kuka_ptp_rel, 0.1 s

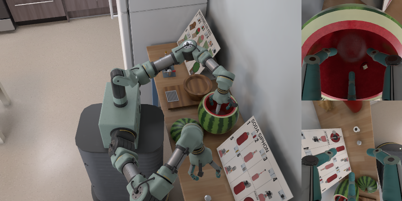R joints 143 59 -104 112 -118 128 36, 419 -340 1101, 32 -12 -94, -80 50 -34, 85, tips 0 -51 147, 43 25 147, -43 25 147. L joints 111 25 -100 86 -107 110 -85, 533 122 942, -1 0 -100, -32 -95 0, 84, tips 0 50 147, 43 -25 147, -43 -25 147. Torso joints 226. Base. Camera 246 -965 2286, -5 65 -76, 100 5 -3

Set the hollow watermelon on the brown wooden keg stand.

R: GRIP(85.5)
L: GRIP(124.7)
L: SET_thumb({thumb_x 0.0, thumb_y 8.9, thumb_z 0.1})
L: SET_index({index_x 7.5, index_y -4.2, index_z 0.1})
L: SET_middle({middle_x -8.2, middle_y -4.5, middle_z -0.4})
